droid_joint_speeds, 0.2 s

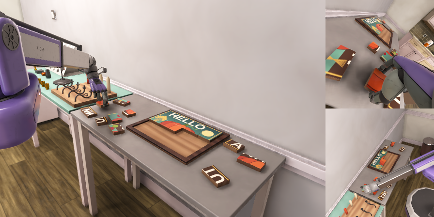R joints -66 74 308 -23 -103 141, 397 592 769, 0 0 -100, 27 -96 0, 59, tips 15 10 122, 23 83 123, 6 83 123, -8 28 67, -17 30 58. Torso joints 692. Base. Camera 230 -632 1258, 36 84 -40, 92 -39 2

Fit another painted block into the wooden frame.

[0.05, 0.09, -0.122, -0.29, 0.17, -0.59, 0.53, 0.000, 0.000, 0.000, 0.000, 0.000, 0.000, 0.000, 0.000, 0.000, 0.000, 0.000, -0.007, 0.000, 0.000, 0.000, 0.000, 0.000, 0.000, 0.00]
